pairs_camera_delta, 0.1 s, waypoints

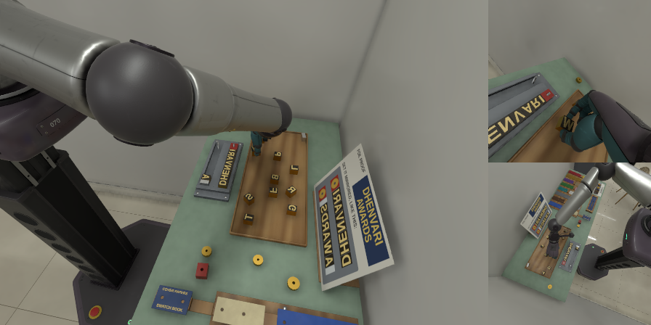R 37 -45 786, -1 68 74, -12 -73 67, 10, tips 15 29 124, 15 65 125, 6 44 68, -10 40 60, -21 39 55. Base. Camera 610, 1 -68 -73

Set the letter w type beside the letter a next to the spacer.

position x=-42 y=-3 z=-29 rotation rx=-0.5 ry=+21.6 rz=+23.6 grip=-10 thumb thumb_x=+0 thumb_y=+7 thumb_z=-2 index index_x=+1 index_y=-8 index_z=-2 middle middle_x=+0 middle_y=+0 middle_z=-4 ring ring_x=-1 ring_y=+2 ring_z=-3 little little_x=+0 little_y=+1 little_z=-2 | base forward=+0 left=+0 turn_left=+0.0
